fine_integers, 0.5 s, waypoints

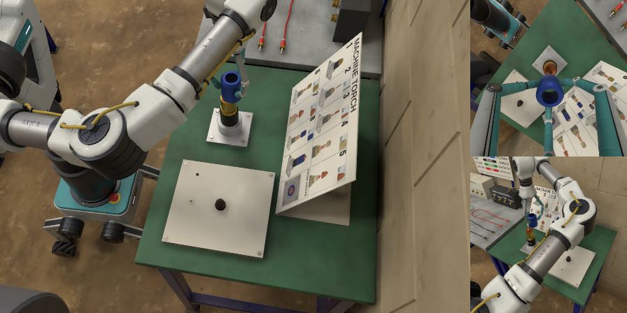R 557 12 1080, 0 0 -100, 99 17 0, 48, tips 0 -28 199, 28 16 199, -26 15 199. Camera 670 -634 1912, -8 47 -88, 99 13 -2
55685,1173,108014,20276,23962,-19,4767,0,-2815,19860,2772,1613,19921,-2633,1536,19892

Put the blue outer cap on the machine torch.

54422,3686,107251,18920,25152,-30,3269,0,-1346,19471,693,330,19332,-567,267,19221
